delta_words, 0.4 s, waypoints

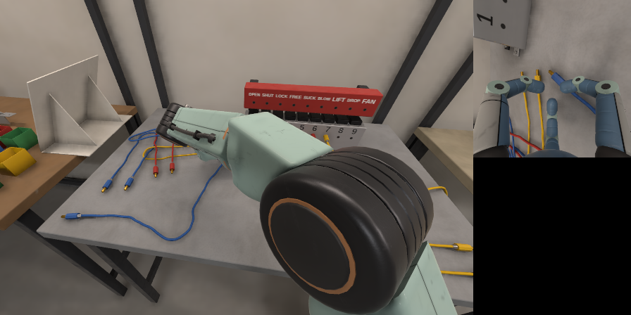R -46 415 494, 31 78 55, -38 63 -67, 27, tips 0 -22 133, 19 11 132, -19 11 133. Base. Camera 1318, 0 66 75, 100 0 0

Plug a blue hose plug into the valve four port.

R right 12 down 33 away 10 tipaway 0 open 1t500499501i500500501m500500500 B500500500
